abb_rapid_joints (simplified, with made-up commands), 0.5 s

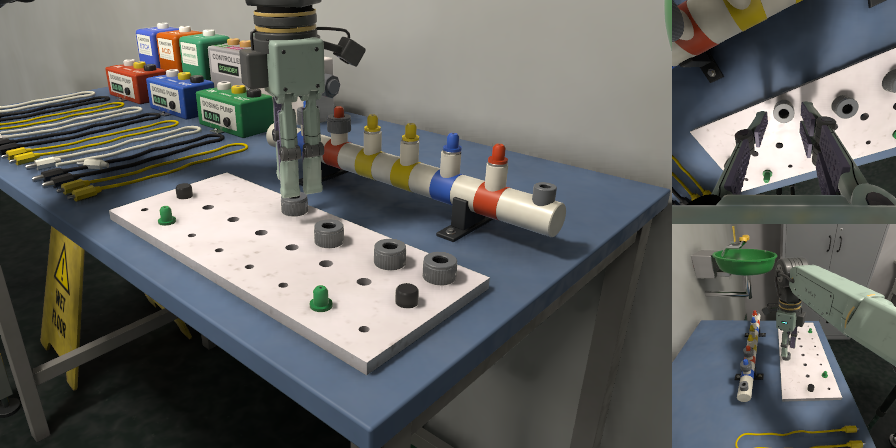R joints -47 109 81 112 69 91 -46, 656 -96 862, 0 0 -100, -36 -93 0, 42. Torso joints 550. Base. Camera 252 -593 1099, 62 66 -43, 72 -69 -2
MoveAbsJ [-46.5,108.7,81.1,111.8,69.3,90.9,-45.7], v10, fine, tool0;
g_MoveTo 41.9;
Set_torso [550.1];
Set_base [0.0,0.0,0.0];

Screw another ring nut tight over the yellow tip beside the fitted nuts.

MoveAbsJ [-46.4,107.2,83.8,113.3,71.8,88.8,-46.4], v60, fine, tool0;
Set_base [-0.1,0.1,0.0];
